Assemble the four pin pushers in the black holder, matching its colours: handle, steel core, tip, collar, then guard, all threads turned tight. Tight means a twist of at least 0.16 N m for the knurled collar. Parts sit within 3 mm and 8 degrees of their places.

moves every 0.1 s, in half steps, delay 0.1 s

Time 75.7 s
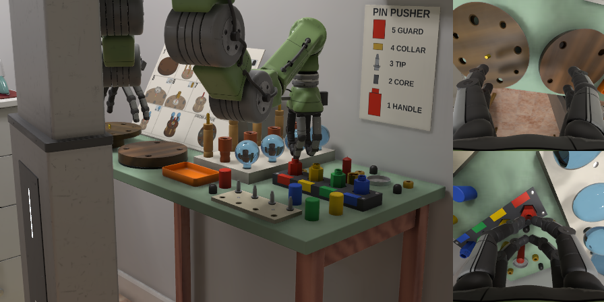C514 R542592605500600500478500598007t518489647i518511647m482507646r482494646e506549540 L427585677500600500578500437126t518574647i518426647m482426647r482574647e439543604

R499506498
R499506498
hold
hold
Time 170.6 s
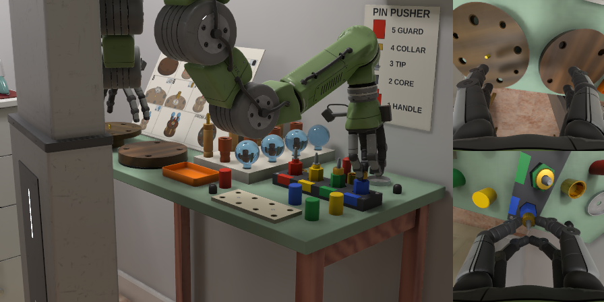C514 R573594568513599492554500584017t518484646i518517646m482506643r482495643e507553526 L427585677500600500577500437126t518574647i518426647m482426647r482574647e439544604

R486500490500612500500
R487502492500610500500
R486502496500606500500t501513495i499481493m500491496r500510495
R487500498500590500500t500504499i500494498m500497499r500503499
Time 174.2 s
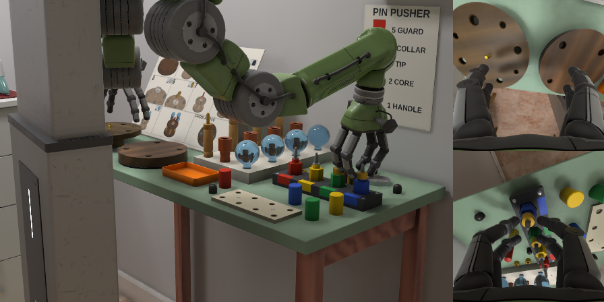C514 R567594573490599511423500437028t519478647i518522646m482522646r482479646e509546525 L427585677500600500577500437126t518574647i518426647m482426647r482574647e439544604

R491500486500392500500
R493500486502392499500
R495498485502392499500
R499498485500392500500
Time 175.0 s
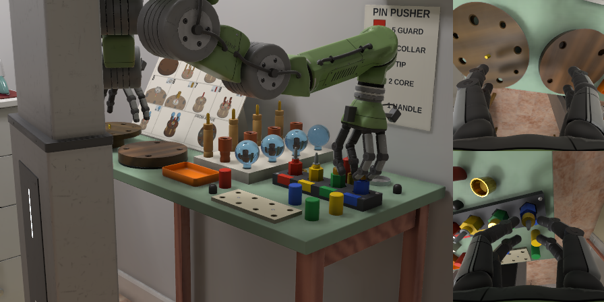C514 R566594568488599491559500419028t519478647i518522646m482522646r482479646e511536528 L427585677500600500578500437126t518574647i518426647m482426647r482574647e439544604

R502500495500460500500t500505500i500492500m500492500r500505500
R501498497500484500500t500505500i500490500m500490500
R499498498502496499500t500505500i500495500m500495500r500505500
Rt500501500i500501500m500496500r500505500
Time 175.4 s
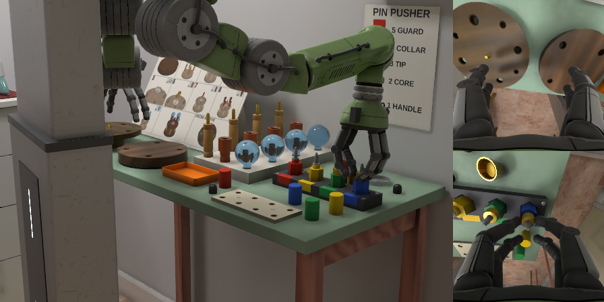C514 R567594567490599488577500437020t519482647i518517647m482514647r482483646e511534528 L427585677500600500577500437126t518574647i518426647m482426647r482574647e439544604

R499500498500500500500i500501499r500505500
Rt500507497i500488496m500492497r500507497
Rt500513495i500479492m500485493r500514494
R499498498500504500500t500518492i500473488m500480489r500519490
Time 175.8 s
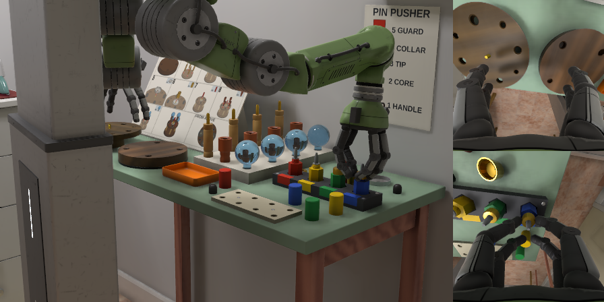C514 R567594567491599488577500437018t519483647i518517647m482509645r482490645e511534528 L427585677500600500578500437126t518574647i518426647m482426647r482574647e439544604

R496498499500526500500i500475489m500485492r500514493
R492498503500552500500i500475489r500513493
R494498506500580500500
R493498511502600499500
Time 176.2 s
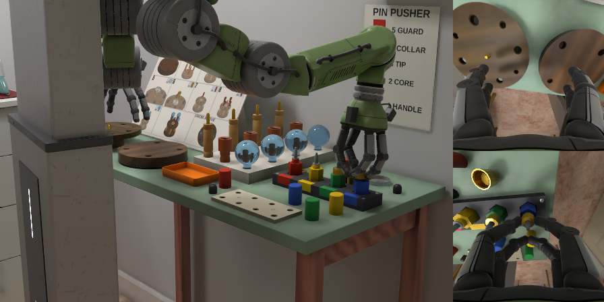C514 R566594568488599491557500418017t519483647i518516646m482505643r482494643e511535528 L427585677500600500577500437126t518574647i518426647m482426647r482574647e439544604

R496500512502608499500
R498500513500610500500
R502498512500610500500
R504498511500610500500
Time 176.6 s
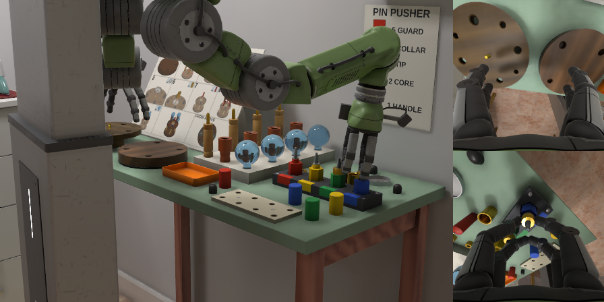C514 R565594571486599503479500402017t519483647i518516647m482505643r482494643e511541527 L427585677500600500577500437126t518574647i518426647m482426647r482574647e439544604

R506500511500610500500
R509500507500610500500
R510500505500610500500
R512498504500610500500
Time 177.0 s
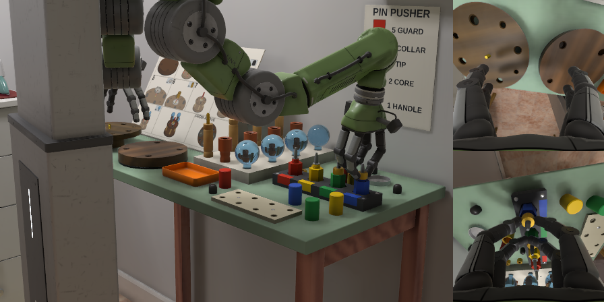C514 R567594574493599513414500450017t519483647i518516647m482505643r482494643e509547525 L427585677500600500577500437126t518574647i518426647m482426647r482574647e439544604

R513498502502610499500
R512500498502608499500
R513500493500610500500
R512498492500612500500
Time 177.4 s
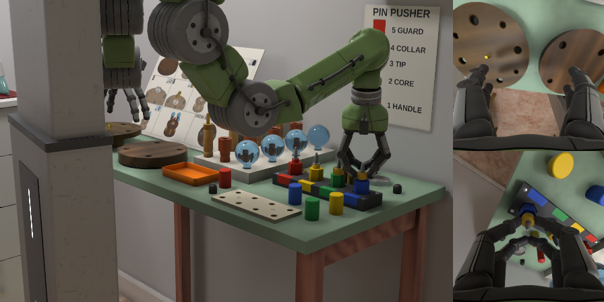C514 R570594574505599514404500530017t519483647i518516647m482505643r482494643e506551523 L427585677500600500577500437126t518574647i518426647m482426647r482574647e439544604

R509498490500610500500
R506500487501610502500
R505500485501610502500
R504498486500610500500
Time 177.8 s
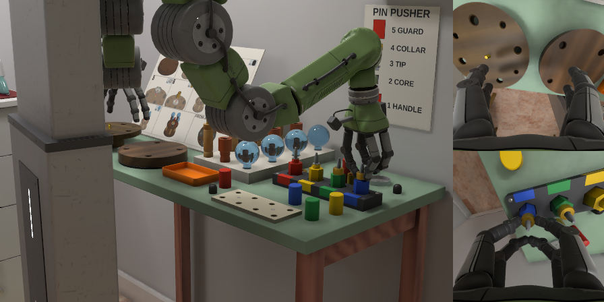C514 R573594572513599506458500591017t519483647i518516647m482505643r482494643e505553524 L427585677500600500577500437126t518574647i518426647m482426647r482574647e439544604

R499498485500610500500
R497498484500610500500
R493500486500610500500
R491500486500610500500
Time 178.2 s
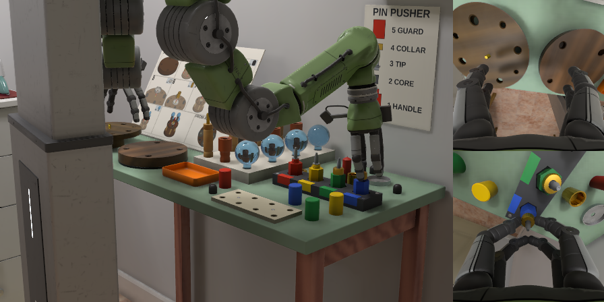C514 R573594568514599494539500592017t519483647i518516647m482505643r482494643e506554526 L427585677500600500577500437126t518574647i518426647m482426647r482574647e439544604

R489500487500610500500
R488498491500610500500
R487500494500608500500
R485500495500606500500t500513495i500481492m500490495r500510495
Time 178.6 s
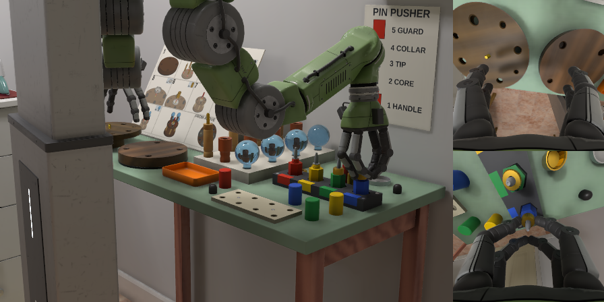C514 R571594566505599486595500532017t519483647i518516647m482505643r482494643e509553528 L427585677500600500577500437126t518574647i518426647m482426647r482574647e439544604

R489498498500588500500t500505499i500493498m500496499r500503499
R491498499500566500500t500499500i500501500m500501500r500499500
R493498498500536500500t500499500i500501500m500501500r500499500
Rt500498500i500502500m500502500r500499500
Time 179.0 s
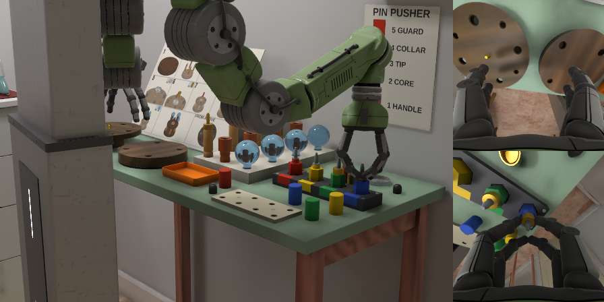C514 R568594566496599485596500473020t518482647i518518647m482506643r482492644e511552530 L427585677500600500577500437126t518574647i518426647m482426647r482574647e439544604

Rm500502500r500498500
Rt500496499i500504499m500507500r500493500
R499500498502500499500t500497500m500511502r500490502
Rt500499500m500511503r500490503
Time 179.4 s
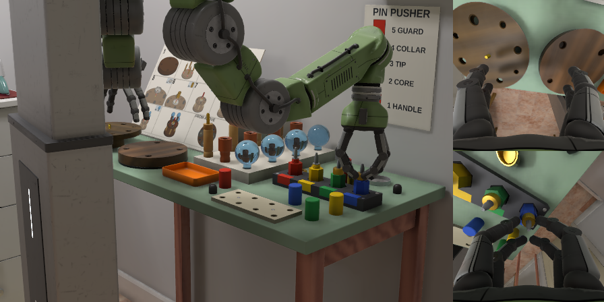C514 R568594566496599485596500472026t518479647i518520647m482510643r482488644e511551529 L427585677500600500578500437126t518574647i518426647m482426647r482574647e439544604

Ri500501500m500508502
R499498498500496500500m500505501r500496501
R499498498500490500500m500503501
R504500499500472500500i500499500
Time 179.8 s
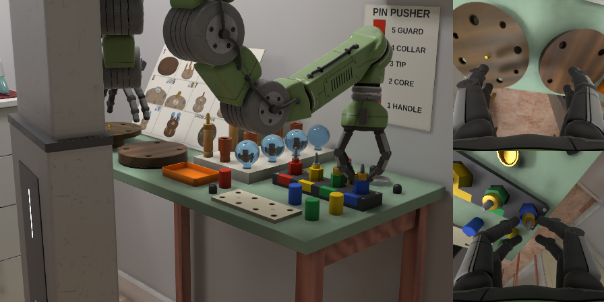C514 R568594566496599486596500474028t518479647i518522646m482520646r482480646e511552529 L427585677500600500577500437126t518574647i518426647m482426647r482574647e439544604

R508500497500448500500r500499500
R510498499500420500500
R511498500500402500500
R511498502500394500500
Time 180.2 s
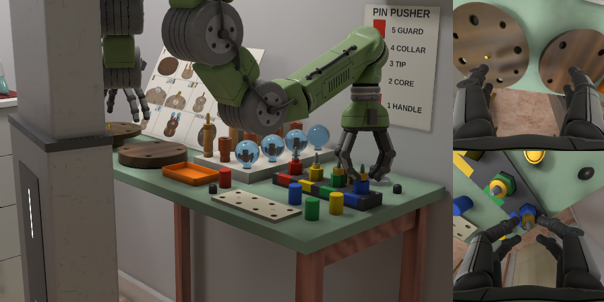C514 R570594566503599486598500521027t518478647i518522646m482521647r482479646e510552529 L427585677500600500577500437126t518574647i518426647m482426647r482574647e439544604

R510500505500392500500
R509500507500392500500
R508498510502392499500
R506498511502390499500
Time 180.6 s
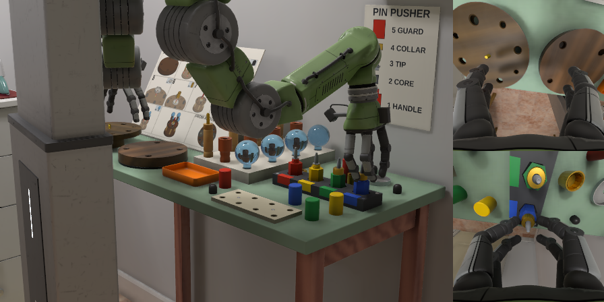C514 R573594568512599492552500586027t518478647i518521646m482521647r482479646e507553527 L427585677500600500577500437126t518574647i518426647m482426647r482574647e439544604

R501500510500390500500
R498500511499392498500
R496498512502392499500
R493498511500392500500
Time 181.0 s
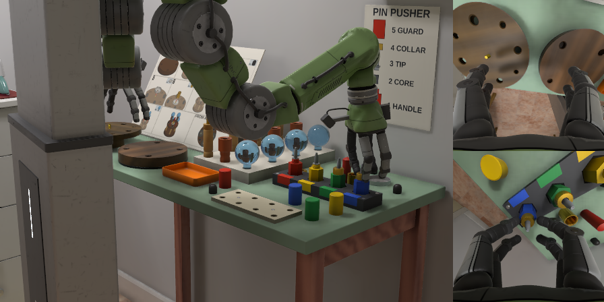C514 R573594571514599504472500596027t518478647i518521646m482521647r482479646e505553524 L427585677500600500577500437126t518574647i518426647m482426647r482574647e439544604

R491498510500392500500
R487500507500390500500
R489500504502390499500
R486500503502390499500
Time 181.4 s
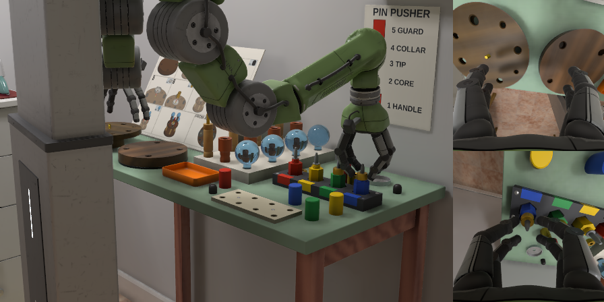C514 R571594574506599513410500544027t518478647i518521646m482521647r482479646e505551523 L427585677500600500577500437126t518574647i518426647m482426647r482574647e439544604

R485498499499390498500
R483498495499390498500
R485498495500390500500
R487498492500392500500
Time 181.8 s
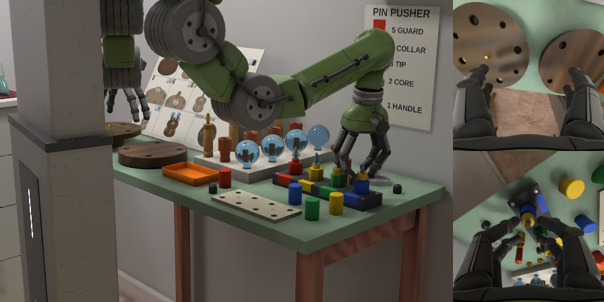C514 R568594574495599514407500464027t518479647i518521646m482521647r482479646e507548524 L427585677500600500577500437126t518574647i518426647m482426647r482574647e439544604

R490500489500392500500
R491500486500390500500
R493498486500390500500
R495498485500390500500
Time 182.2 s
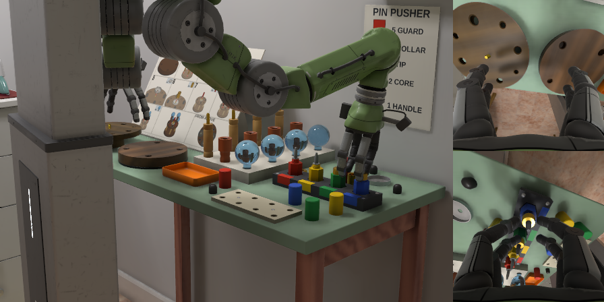C514 R565594572486599505464500407027t518479647i518521646m482521647r482479646e510543526 L427585677500600500577500437126t518574647i518426647m482426647r482574647e439544604

R498498484502390499500
R501500485502392499500
R504500486500394500500
R504498488500410500500
